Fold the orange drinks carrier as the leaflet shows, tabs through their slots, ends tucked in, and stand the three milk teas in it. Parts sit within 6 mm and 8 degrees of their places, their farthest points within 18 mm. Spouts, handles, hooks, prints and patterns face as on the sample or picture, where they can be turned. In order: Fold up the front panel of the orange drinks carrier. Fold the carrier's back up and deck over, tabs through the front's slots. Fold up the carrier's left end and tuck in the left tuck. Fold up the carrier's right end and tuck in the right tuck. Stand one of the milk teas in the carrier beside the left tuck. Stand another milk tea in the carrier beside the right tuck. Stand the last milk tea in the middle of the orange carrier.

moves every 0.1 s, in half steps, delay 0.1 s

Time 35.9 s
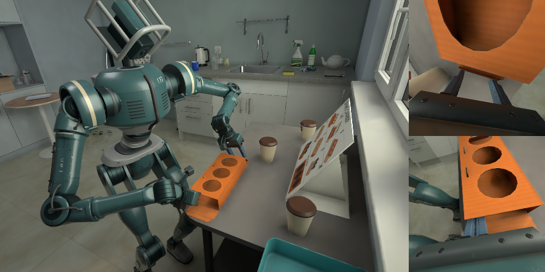C525 R486645417534569564589499454001e392615376 L537644485541590511422529555056e533583551

L495498498497498503500
L494496496499502507500
L494492496500504511500
L495492493499504513500
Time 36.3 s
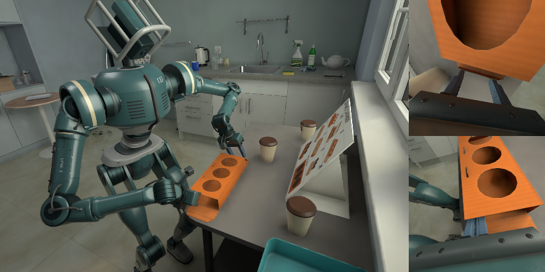C525 R485645417534569564589499454001e392615376 L536643485538592510421527555056e533581551

L494490492499504513500
L495488489502504514500
L492484486505504513500
L491484484508504514500
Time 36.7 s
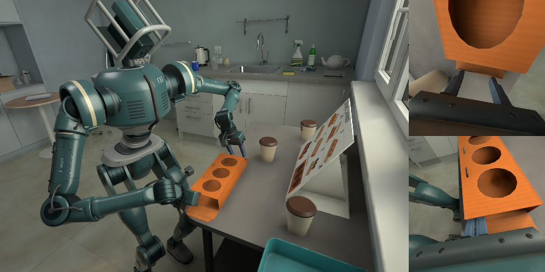C525 R485645417534569564589499454001e392615376 L535640483529595512420517558056e534580550

L490484482509504516500
L490488480507502517500
L491490480504502516500
L492494482499502513500
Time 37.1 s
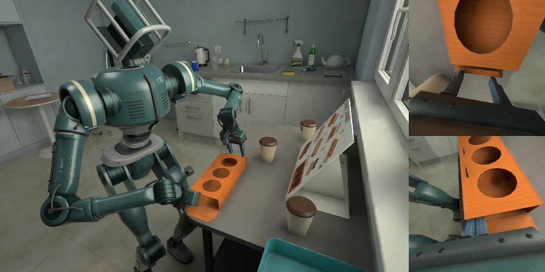C525 R485645417534569564589499454001e392615376 L534637480521597516420507560056e536583545

L494498485497500512500
L495500487492498512500
L494500490488496512500
L494500492480488509500
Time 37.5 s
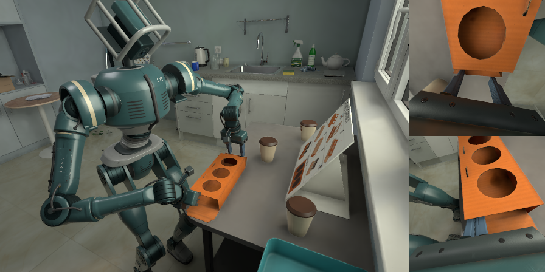C525 R485645417534569564589499454001e392615376 L532636477513599510420504560056e536582546

L495500493476478506500
L496502495482474503500
L495502493489476505500
L495504493493478505500
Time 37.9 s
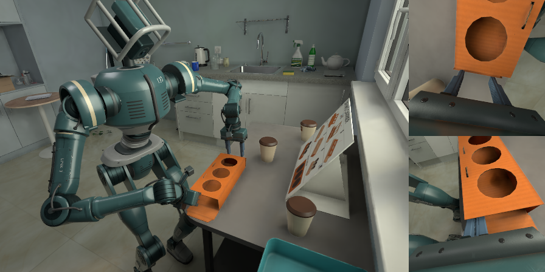C525 R485645417534569564589499454001e392615376 L531636476509600498411509545056e534578551

L495504493495480504500
L496502495497486503500
hold
L499500498497502503500
